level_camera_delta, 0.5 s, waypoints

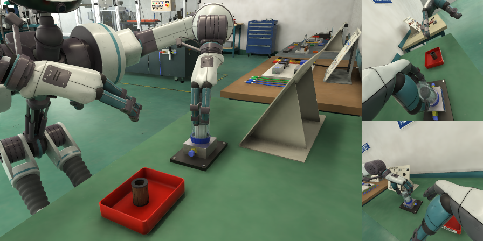R -172 191 572, 21 69 69, 96 0 -29, 119, tips 22 -14 152, 30 130 154, 6 130 154. L 53 270 721, -1 100 0, 12 0 99, 47, tips 20 -24 153, 34 -93 155, 9 -90 154. Camera 393, -1 37 93, 100 2 0

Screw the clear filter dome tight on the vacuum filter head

R499500500t500501500i500500500m500499500 L499499499500588501485t503491499i499506499m500504499
